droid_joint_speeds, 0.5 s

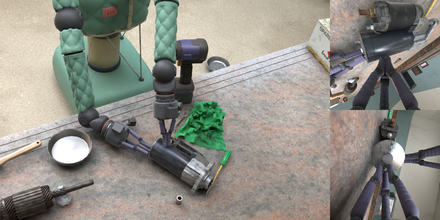R joints 25 93 26 16 104 55 -106, 781 -170 491, 83 55 -9, -34 62 71, 15. L joints -15 99 -2 31 -36 24 4, 815 -118 546, 57 -19 -80, 51 84 16, 2. Torso joints 21. Camera 1490 -629 1648, -54 39 -74, 48 87 11

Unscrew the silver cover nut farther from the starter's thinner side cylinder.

[0.01, 0.01, -0.22, 0.32, 0.07, 0.04, 1.18, 0.85, 0.00, 0.00, 0.00, 0.00, 0.00, 0.00, 0.00, 1.00, 0.000]
